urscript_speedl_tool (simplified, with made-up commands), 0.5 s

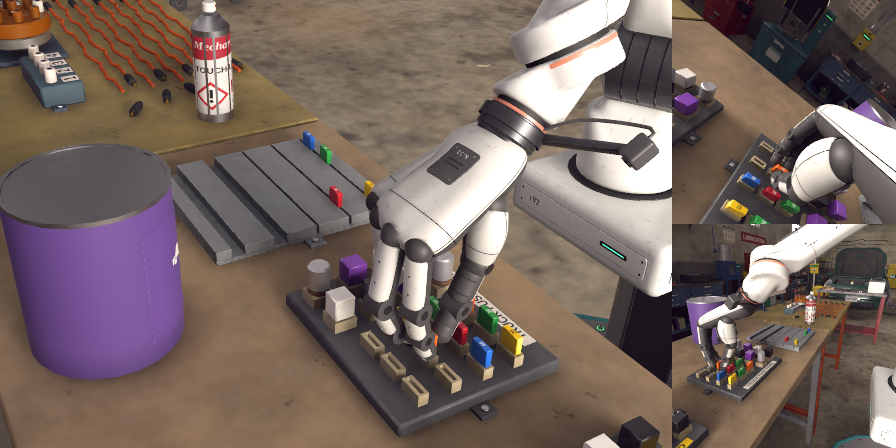R 100 494 621, -5 100 -4, -84 -6 -53, 7, tips 22 53 176, 35 81 179, 9 82 177, -15 61 79, -31 59 72. Base. Camera 532, 1 52 85, 100 -2 0

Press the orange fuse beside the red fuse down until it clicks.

speedl(in_tool([0.001, -0.004, -0.044, 0.00, -0.03, 0.09]), a=5)
rq_move(254)
set_thumb([0.000, 0.012, 0.000])
set_index([-0.002, -0.015, -0.001])
set_middle([0.000, -0.009, 0.001])
set_ring([0.000, -0.008, 0.028])
set_little([0.000, -0.006, 0.023])
set_base([0.000, 0.000, 0.000])
